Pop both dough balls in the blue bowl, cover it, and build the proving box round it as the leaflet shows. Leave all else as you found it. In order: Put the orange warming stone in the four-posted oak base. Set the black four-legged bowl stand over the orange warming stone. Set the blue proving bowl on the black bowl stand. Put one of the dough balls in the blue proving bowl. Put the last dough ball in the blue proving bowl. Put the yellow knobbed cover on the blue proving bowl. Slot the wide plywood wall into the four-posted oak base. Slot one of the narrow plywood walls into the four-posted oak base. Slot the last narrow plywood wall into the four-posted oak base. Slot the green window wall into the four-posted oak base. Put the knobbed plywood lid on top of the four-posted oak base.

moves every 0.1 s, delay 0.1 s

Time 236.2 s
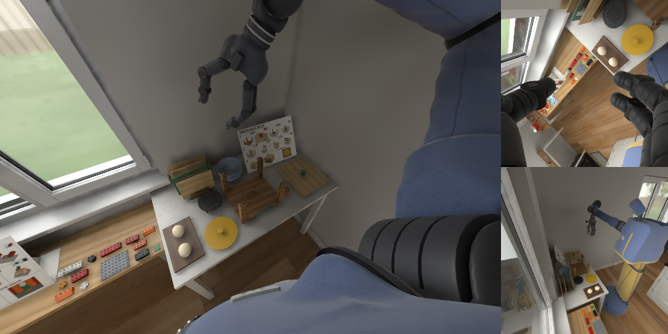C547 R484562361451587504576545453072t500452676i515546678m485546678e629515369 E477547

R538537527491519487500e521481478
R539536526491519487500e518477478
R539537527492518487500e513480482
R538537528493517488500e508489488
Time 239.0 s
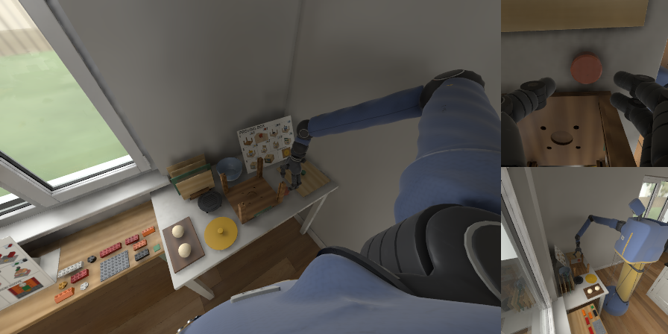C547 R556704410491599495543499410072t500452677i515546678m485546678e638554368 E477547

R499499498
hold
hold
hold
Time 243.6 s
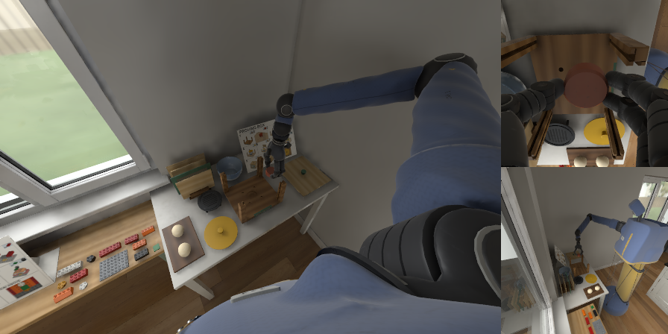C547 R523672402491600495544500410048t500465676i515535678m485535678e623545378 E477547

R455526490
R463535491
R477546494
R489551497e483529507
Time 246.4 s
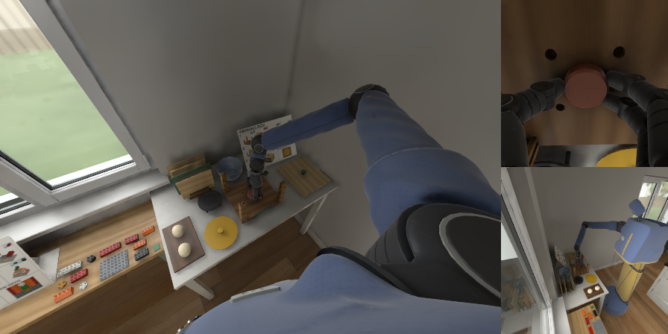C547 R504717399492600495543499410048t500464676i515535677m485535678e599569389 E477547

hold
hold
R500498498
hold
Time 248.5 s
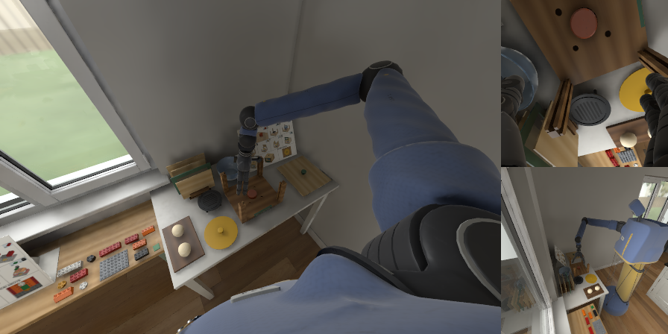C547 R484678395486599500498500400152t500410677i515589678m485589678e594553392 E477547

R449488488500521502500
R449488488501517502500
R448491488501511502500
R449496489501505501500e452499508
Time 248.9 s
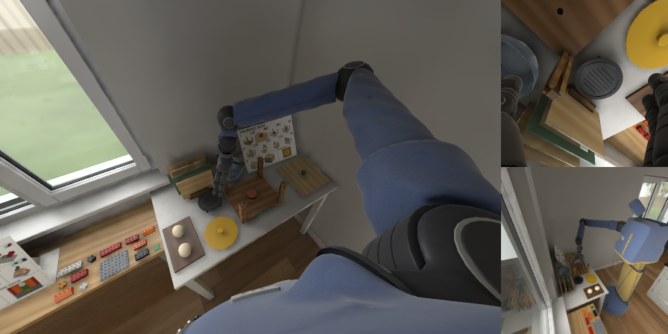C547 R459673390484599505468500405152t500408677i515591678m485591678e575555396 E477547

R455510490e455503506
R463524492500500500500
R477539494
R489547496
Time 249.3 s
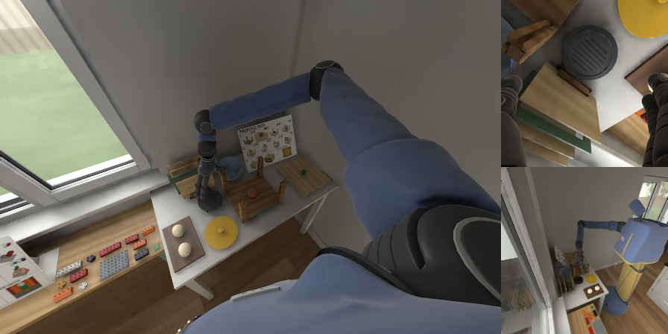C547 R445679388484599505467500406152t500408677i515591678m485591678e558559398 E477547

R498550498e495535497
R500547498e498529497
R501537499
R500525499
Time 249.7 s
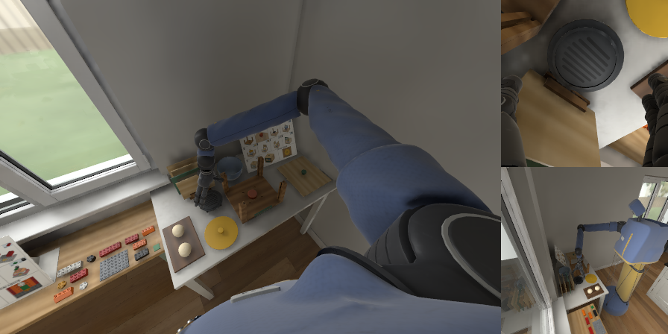C547 R443700387484599505467500405152t500408677i515591678m485591678e554572396 E477547

R500513499
hold
hold
hold
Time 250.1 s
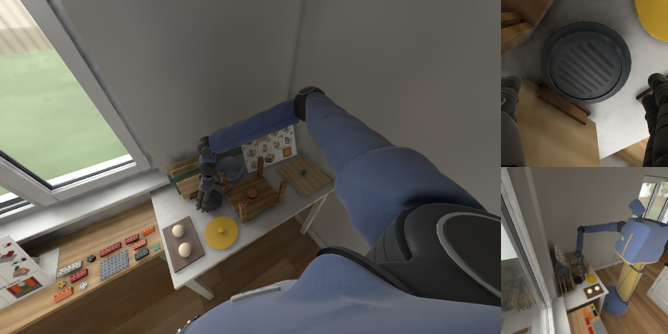C547 R443705387484598506467500405152t500408677i515591678m485591678e554574396 E477547

R500507498
R500515498
R500520498
R500520499
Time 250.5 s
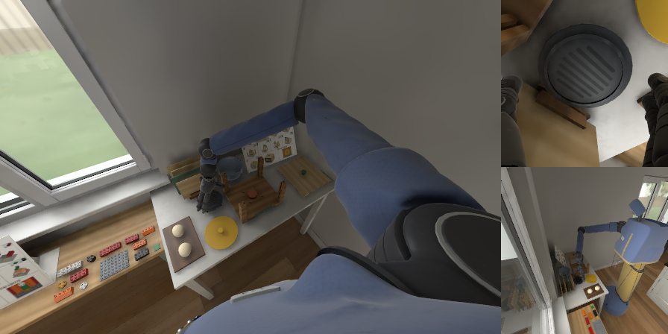C547 R443710387484599505467500405152t500408677i515591678m485591678e553578396 E477547

R500519498
R499515499e498510498
R499508499e499505499
R500502499500501500500e501501500
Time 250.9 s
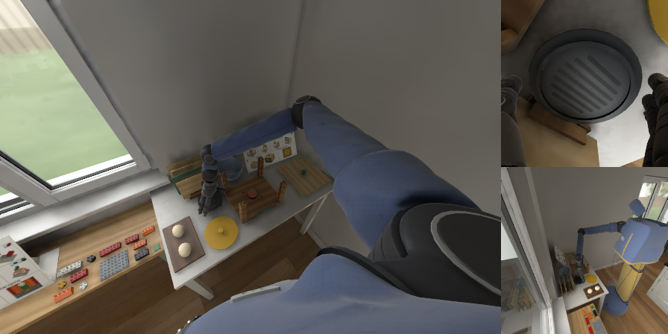C547 R443717387484598506467500405152t500408677i515591678m485591678e552582395 E477547

hold
hold
Rt500504500i500495500m500496500
Rt500512500i500488500m500488500
Rt500512500
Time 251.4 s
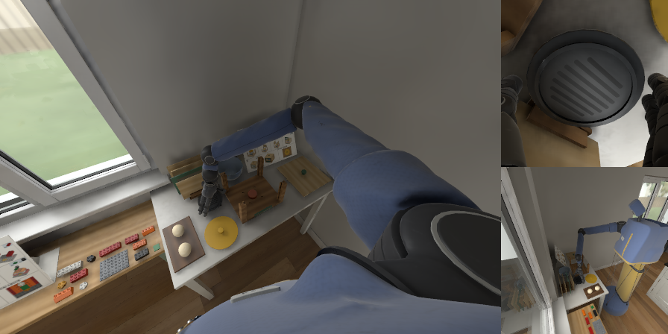C547 R443718387484598505467500406152t500411677i515587679m485587679e552581395 E477547

Rt500510499i500490499m500490499
Rt500504500i500500499m500501500
Rt500508503i500493502m500492502
Rt500522505i500483504m500481504
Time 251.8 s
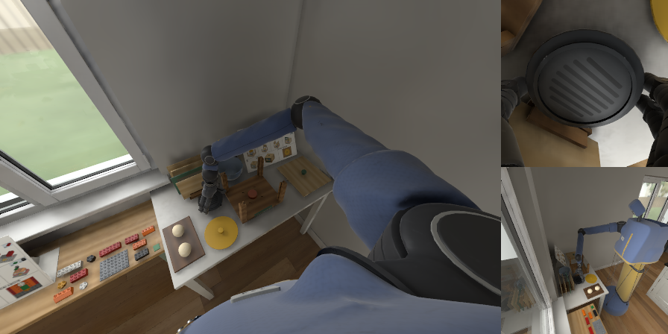C547 R443718387484598505467500406137t500420676i515579678m485581678e552582395 E477547

Rt500533504i500472504m500471504
R500497498t500532504i500474504
R500487498t500536502i500472502m500469502
R499474499m500470502
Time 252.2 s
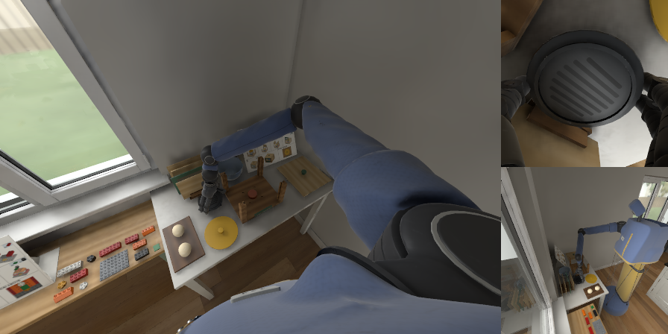C547 R443717387484599506467500406133t500421678i515576679m485578679e553581395 E477547

R499459499
R499450499i500474502e507471505
R500445498500500500500e508466505
R500444498500500500500
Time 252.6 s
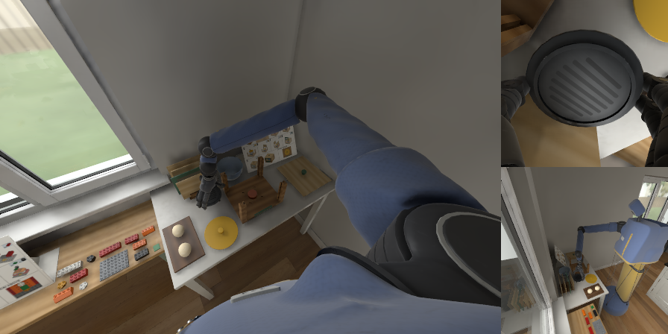C547 R443699387483598506467500406133t500421678i515575679m485577679e556568397 E477547

R500444499
R500444499
R500443499e505467501
R501443499
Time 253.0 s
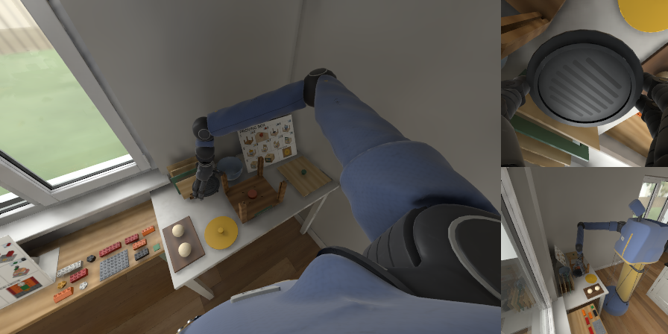C547 R444676387483598506466500406133t500421678i515575679m485577679e559555398 E477547

R503443499e508466499
R506445499500500500500e513467498
R513446501e521470497
R522450503e528472495
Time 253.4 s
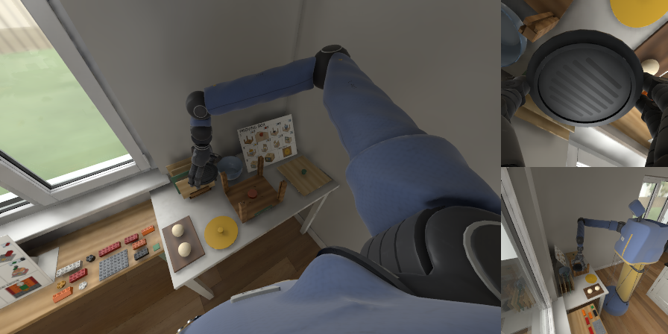C547 R446652387482598506466500406133t500421678i515575679m485577679e566540397 E477547

R536468505e540483493
R546482507e550494491
R551495509500501500500e555501489
R552505509e554507487
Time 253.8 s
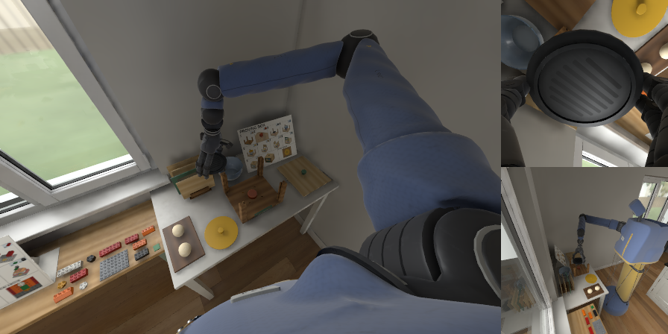C547 R462641390482598506466500406133t500421678i515575679m485577679e585536394 E477547

R552511508e554511485
R551513507e553512483
R549516507e550513482
R547519507e547514481
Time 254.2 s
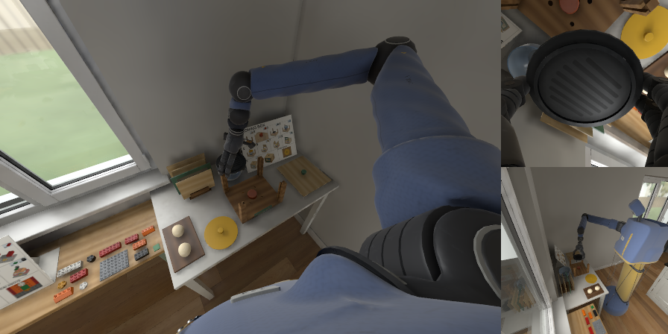C547 R484646394482598507466500406133t500421678i515575679m485577679e607540386 E477547

R542528507e541518482
R535537505e534523484
R525545503e523524489
R514549502
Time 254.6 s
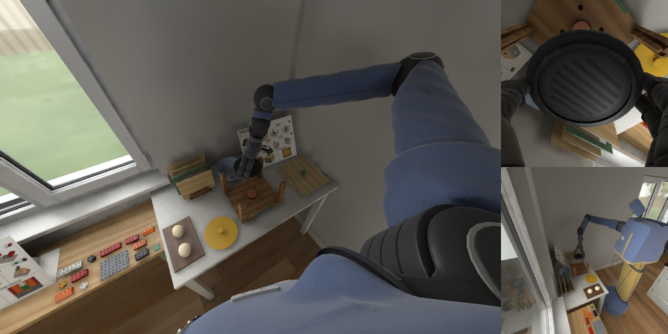C547 R501659398482598506466500406133t500421678i515575679m485577679e620548381 E477547

R506551501
R503554499e500528500
R501553498501501501500e498526500
R500552498e497527500
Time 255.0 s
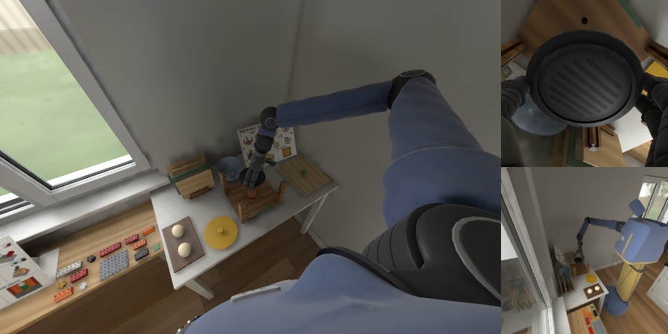C547 R505683398482598506466500406133t500421678i515575679m485577679e619559381 E477547

R500551498e495529500
R499548499e492526501
R499538499e495521500
R498526499e496515500
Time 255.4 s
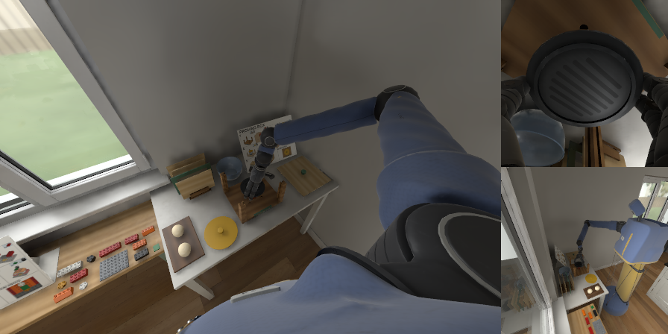C547 R505705398482598506465500406133t500421678i515575679m485577679e615570382 E477547

R499512498
hold
hold
hold
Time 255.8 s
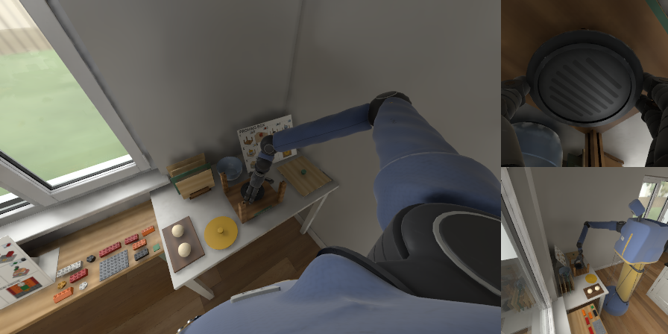C547 R505711398482598507465500406133t500421678i515575679m485577679e614572382 E477547

R499499499
R498501499501500499500
R498502499501499498500
R498503498
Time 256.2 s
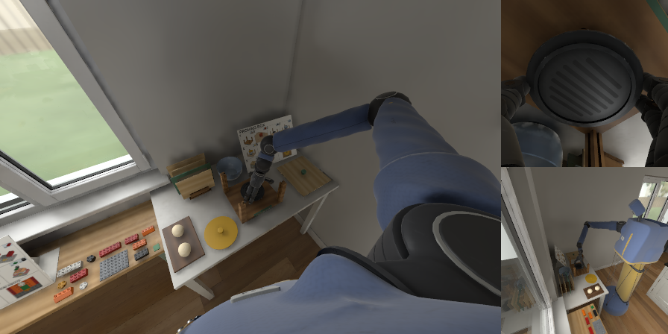C547 R504711398483598507465501406133t500421678i515575679m485577679e613572382 E477547

R499504498501500499500
R500504498
R499504499
R499504499
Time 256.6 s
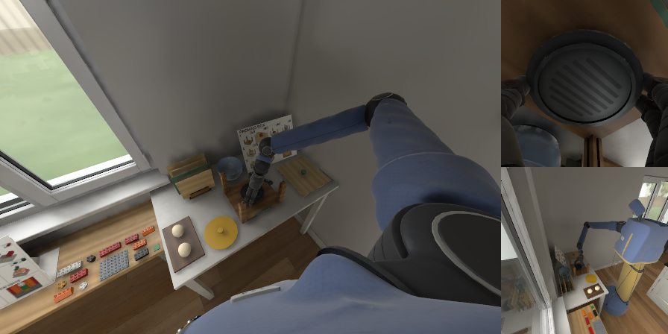C547 R504714398484598508466502406133t500421678i515575679m485577679e612574383 E477547

R499503499
R500501499
hold
R500498499
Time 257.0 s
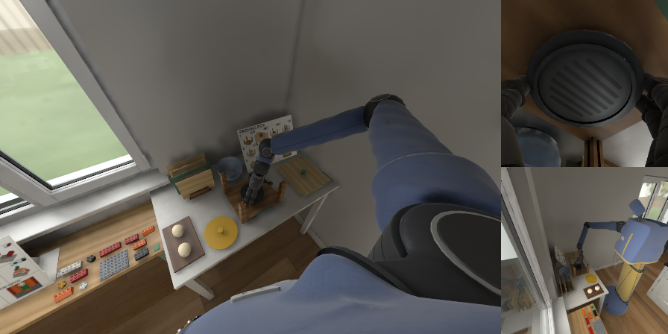C547 R504715398484598508466502406133t500421678i515575679m485577678e612574383 E477547

hold
Rt500535502m500470503
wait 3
Rt500518502i500487502m500485502
R499498498t500500501i500500501m500500501
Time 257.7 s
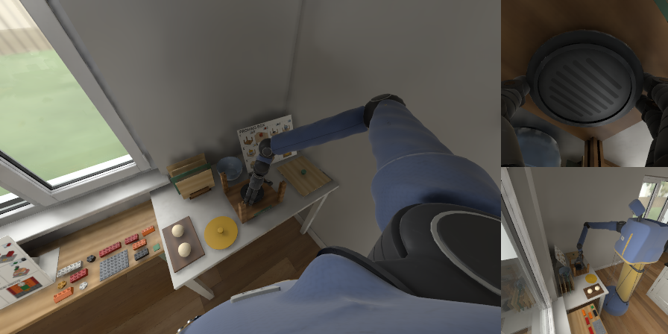C547 R504715398484598508466502406134t500420677i515575679m485577678e612574383 E477547

Rt500499500i500501500m500502500
R499495499t500498500i500503500m500503500
R500485499t500498500i500503500m500503500
R500473499t500494500i500508500m500508500
R498460501500500501500t500493501i500513500m500509500
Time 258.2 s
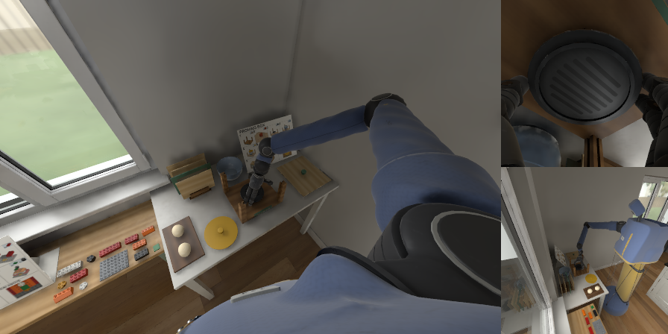C547 R504711398484598508466502406142t500416677i515580679m485582678e613572382 E477547

R494453505500498502500t500493500i500509500m500507500e511477498
R487455516501496504500e507479499
R478461527502493507500t500498499e506484499
R474468534502491510500e505492498
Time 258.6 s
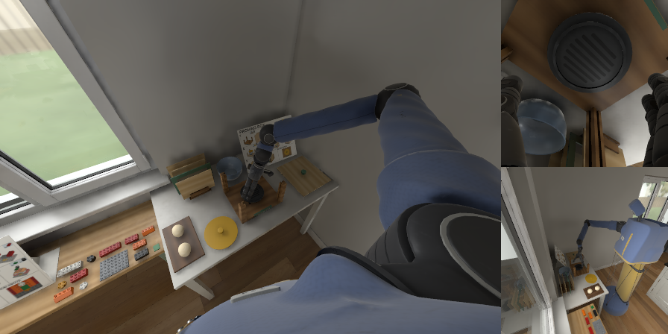C547 R500693403478597509469502405152t500408677i515591678m485591678e616563382 E477547

R472471536502490512500e507495497
R472474537502490513500e504498498
R472474538502490513500e500499500
R471475538502491512500e493499504
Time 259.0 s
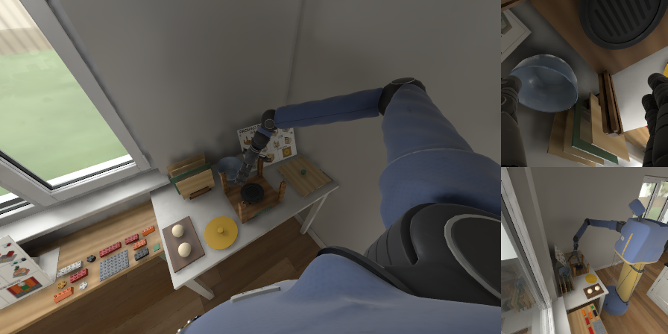C547 R488681419461592506484500401152t500408677i515591678m485591678e617561382 E477547

R470476538502493510500
R468478538501496506500
R469484537
R473505532
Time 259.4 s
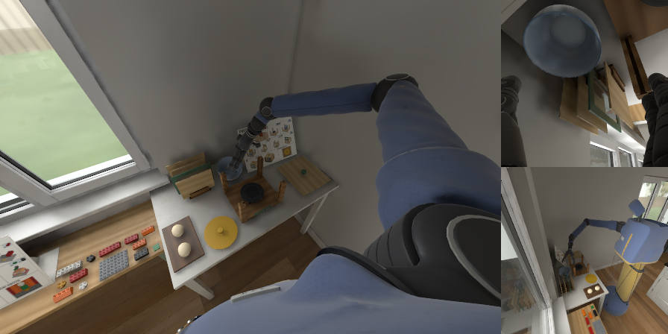C547 R474671436450587503493499400152t500408677i515591678m485591678e606559387 E477547

R480528523
R489542512e477523506
R497545503e484524503
R501539498e491522500
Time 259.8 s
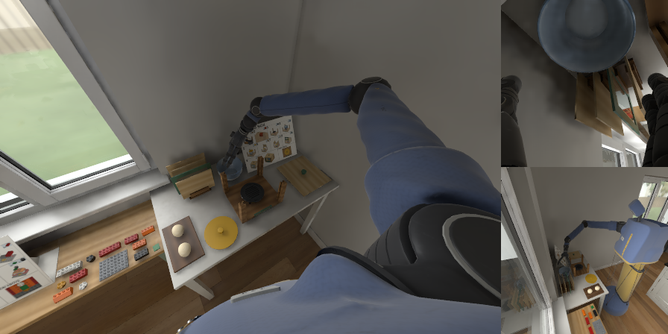C547 R468684445450587503493499400152t500408677i515591678m485591678e596567390 E477547

R501528497e493518500
R500513498
hold
R500499498
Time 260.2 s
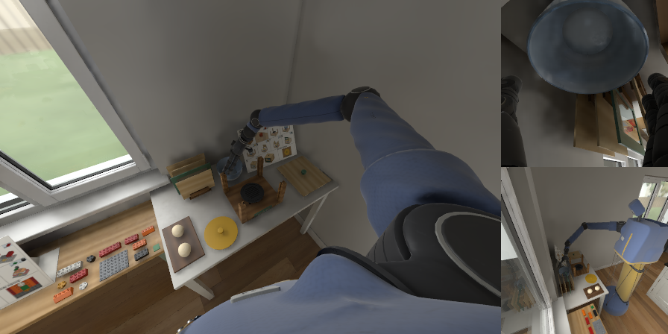C547 R468694445450587503493500400152t500408677i515591678m485591678e595572390 E477547

hold
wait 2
Rt500499499i500501499m500502499
Rt500491495i500509495m500509495
Rt500482488i500519489m500519489
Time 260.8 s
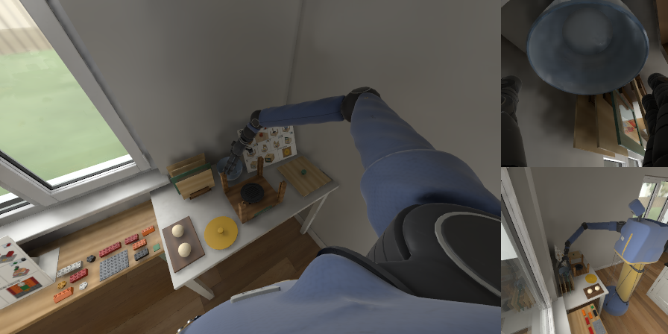C547 R468695445450587504493500400152t500405675i515593677m485593677e595572390 E477547

Rt500476483i500524485m500523485
Rt500482485i500519486m500519486
Rt500490491i500511491
hold
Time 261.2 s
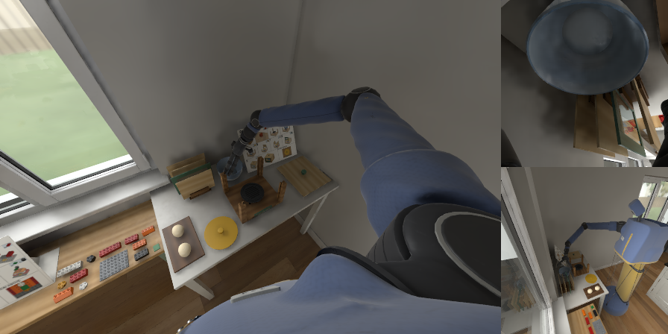C547 R468695445450587504493500400152t500383659i515615663m485615663e595572390 E477547

hold
hold
R498507498t500506505i500494503m500494503
R497516497
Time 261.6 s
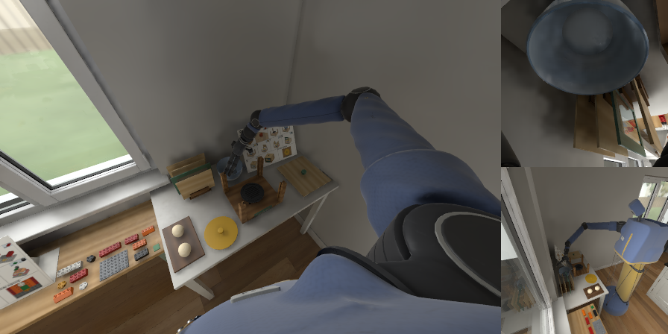C547 R468696445450587504493500400152t500382658i515616661m485615662e594572390 E477547

R498522498t500506505i500494503m500494503
R499523499t500504504i500496503m500496503
R500520499t500502502i500497502m500498502
R500516498t500510506i500490505m500491505
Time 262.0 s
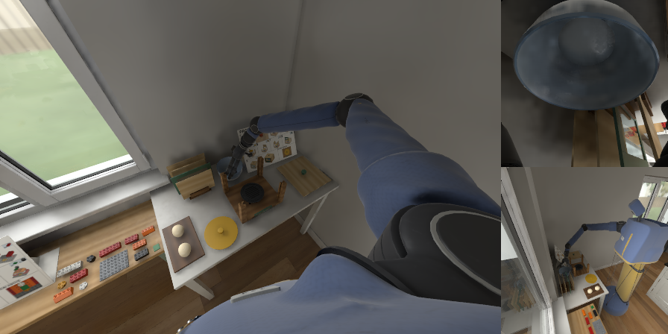C547 R467707445450587503493500400152t500389663i515609665m485609666e592578389 E477547

R500509498t500505503i500497502m500497502
R499502498t500499500i500501500m500501500
Rm500504498
Ri500502499
Rt500504503i500497503m500496503
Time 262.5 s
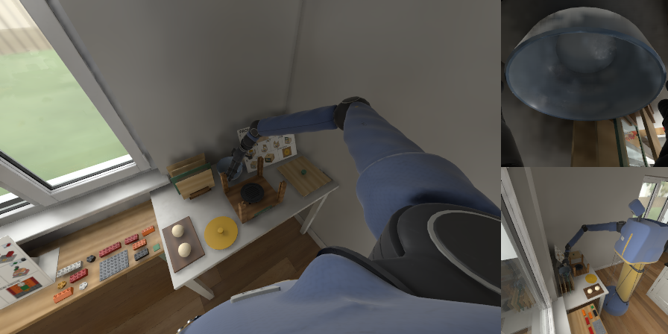C547 R467708445450587504493500400152t500390665i515608666m485608666e591580389 E477547

Rt500513509i500489508m500488508
Rt500513509i500488508m500488508
Rt500513508i500487508m500489507
Rt500512504i500488505m500490505
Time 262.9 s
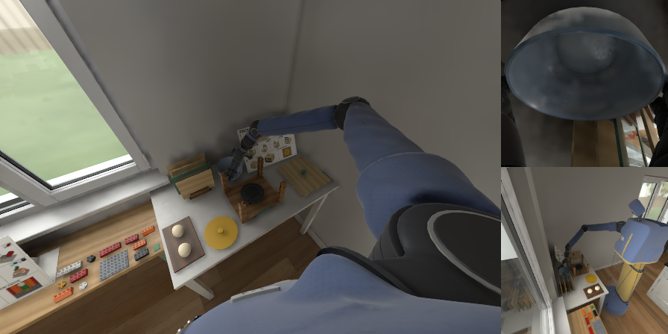C547 R467708445450587504493500400152t500403674i515597674m485596674e591580389 E477547

Rt500501500i500501500m500490504
Rt500503502i500496502m500498501
Rt500517507i500486506m500490504
Rt500533510i500475508m500481506
Rt500536510i500473508m500476507
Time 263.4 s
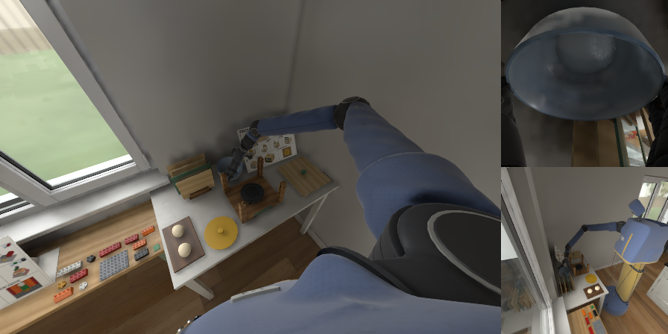C547 R467708445450587504492500400152t500406675i515594676m485593676e591580389 E477547

R499497498t500537510i500471509m500473508
R499488498t500536509
R499475499e504487501
R499458500500501501500e509479501
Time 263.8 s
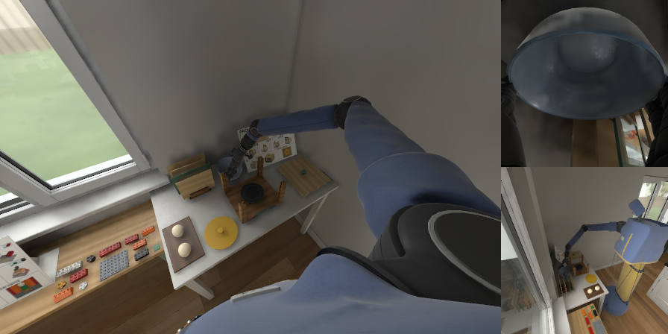C547 R467704444450587504492500400152t500408676i515594676m485593676e593577389 E477547

R500448499500502500500e512476500
R501444497500503500500e514475499
R501443496500503500500e511476500
R503444495500503500500e512476499
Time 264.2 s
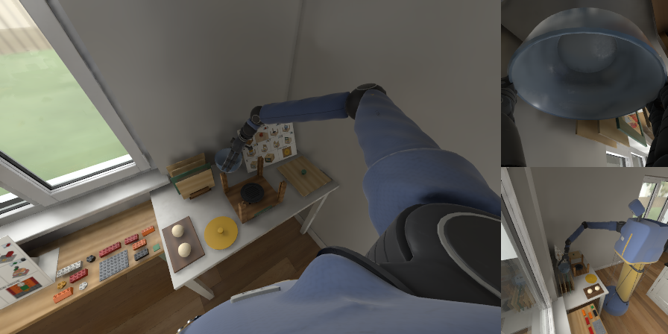C547 R468679444450586507487501401152t500407676i515594676m485593676e599566389 E477547

R506447491500503500500e515478497
R513455480500504500500e524483492
R521464471500504500500e531487488
R529477462499504500500e539492482
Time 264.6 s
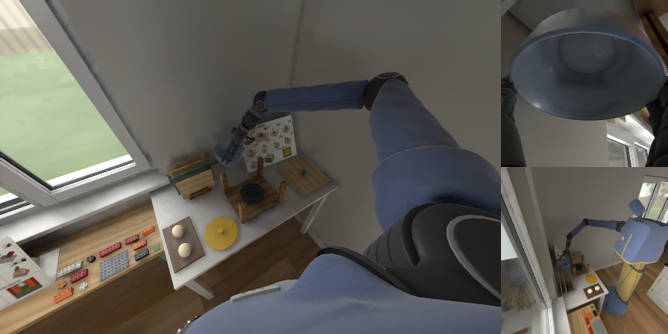C547 R473664437451586510482501402152t500407676i515594676m485593676e611558385 E477547

R532489459499504500500e539499480
R533496457499504500500e539502478
R531499457499503500500e538502477
R531500457500503500500e536500476
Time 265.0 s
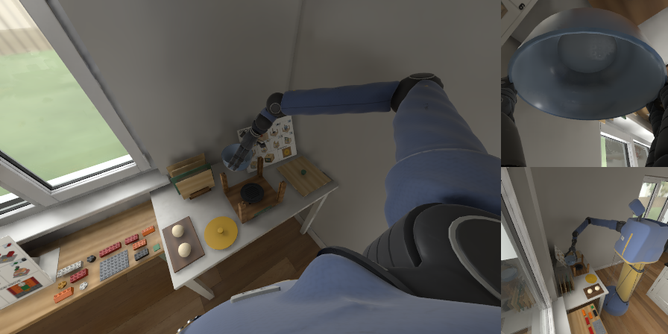C547 R487662420451586513476500403152t500407676i515594676m485593676e628557376 E477547

R531502458500503500500
R532508458499503500500
R529516461499503500500
R521529471499503500500
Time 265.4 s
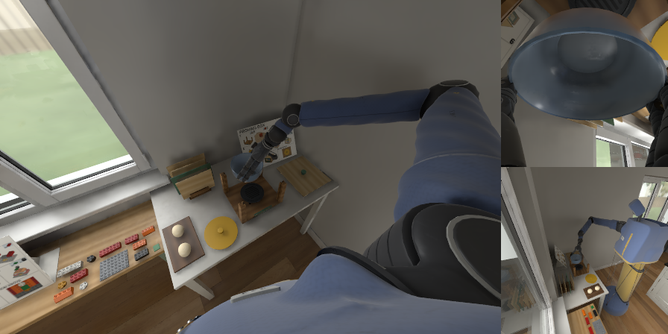C547 R501667401452586516470501405152t500408676i515594676m485593676e642559365 E477547

R512541482499503500500e508515492
R505547491e499517499
R501545496500501500500e495518502
R501536498e494516502
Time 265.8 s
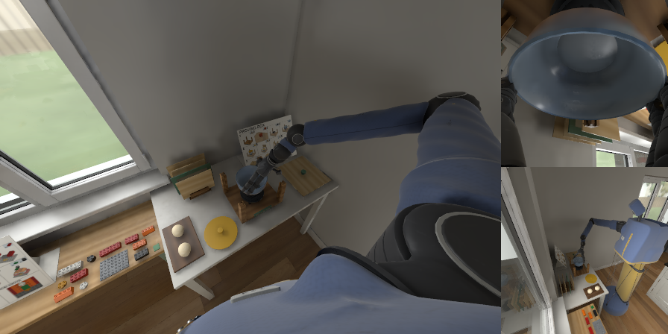C547 R504685398453587516468500405152t500408676i515594676m485593676e642566364 E477547

R501523498e498511500
R501509498t500534509i500470509m500471508e500505499
hold
hold
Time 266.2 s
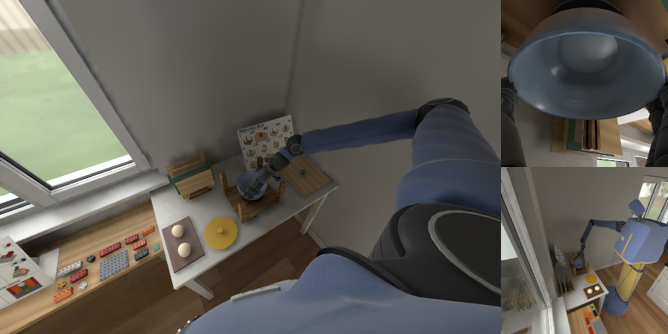C547 R504692398453586516467500405152t500407676i515594676m485593676e641569365 E477547

hold
R499498499
R499500500
R499502500
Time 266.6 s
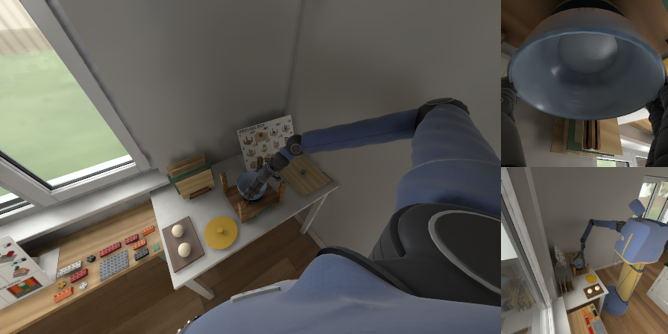C547 R504693398453587516467500405152t500407676i515594676m485593676e641569365 E477547

R499502500500501499500
R499502499
R499503498500500500500
R500504498
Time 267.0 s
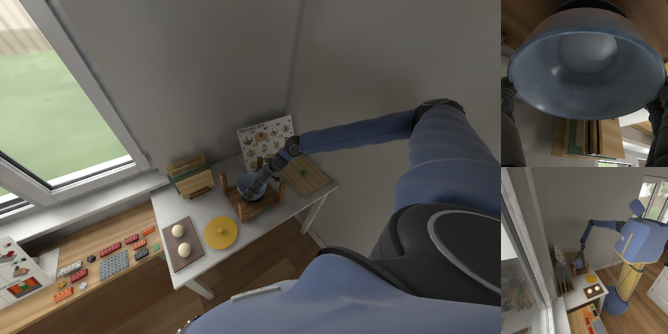C547 R504695399453587516467500406152t500407676i515594676m485593676e640570366 E477547

R500502498
hold
R500497499
hold
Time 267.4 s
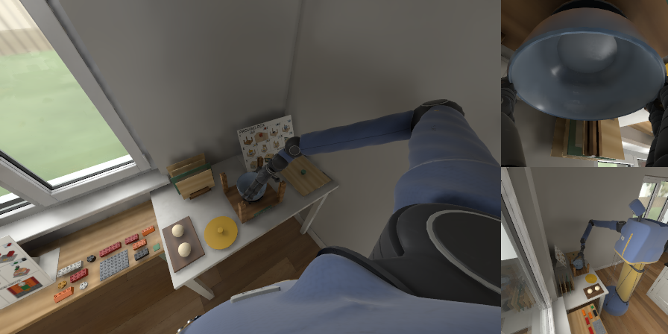C547 R504695399453587516467500406152t500407676i515594676m485593676e640571366 E477547

hold
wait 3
R499498498t500518506i500484506m500484505
Rt500502501i500498501m500499501
Rt500499500i500501499m500501499
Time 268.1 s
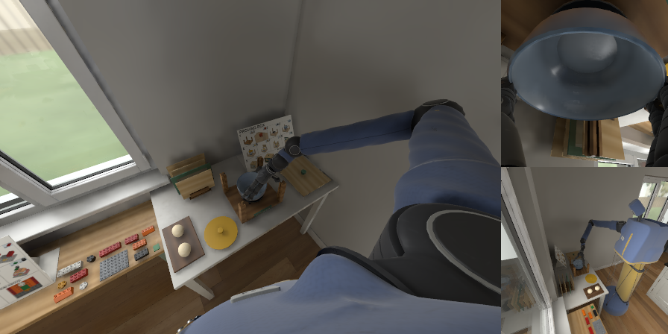C547 R504695399453587516467500406152t500405675i515594676m485593676e640571366 E477547

R500495499t500499499i500502498m500503498
R500486499t500498499i500503498m500504497
R500477498t500491494i500507495m500508495
R500474498t500489493i500511493m500510494
